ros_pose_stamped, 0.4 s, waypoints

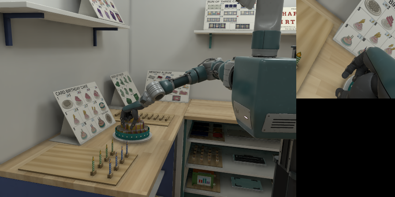R 477 -440 120, 13 -4 -99, 93 -33 14, 11, tips 15 28 124, 16 65 125, 7 44 74, -10 40 66, -21 40 59. Base. Camera 395 751 504, -1 -98 -20, -100 1 2
pose: {position: {x: 0.4766, y: -0.4396, z: 0.1203}, orientation: {x: 0.814, y: 0.577, z: 0.042, w: 0.054}}
gripper: {position: 0.0109}
thumb: {thumb_x: 0.0149, thumb_y: 0.0282, thumb_z: 0.1242}
index: {index_x: 0.0155, index_y: 0.0646, index_z: 0.1253}
middle: {middle_x: 0.0067, middle_y: 0.0437, middle_z: 0.0742}
ring: {ring_x: -0.0103, ring_y: 0.0399, ring_z: 0.0659}
little: {little_x: -0.0213, little_y: 0.0395, little_z: 0.0591}
base: {forward: 0.0000, left: 0.0000, turn_left: 0.000}

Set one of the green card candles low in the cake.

pose: {position: {x: 0.5368, y: -0.3461, z: 0.1114}, orientation: {x: 0.824, y: 0.565, z: 0.020, w: 0.027}}
gripper: {position: 0.0113}
thumb: {thumb_x: 0.0151, thumb_y: 0.0287, thumb_z: 0.1242}
index: {index_x: 0.0154, index_y: 0.0649, index_z: 0.1253}
middle: {middle_x: 0.0066, middle_y: 0.0436, middle_z: 0.0742}
ring: {ring_x: -0.0104, ring_y: 0.0406, ring_z: 0.0652}
little: {little_x: -0.0216, little_y: 0.0396, little_z: 0.0583}
base: {forward: -0.0001, left: -0.0001, turn_left: 0.000}
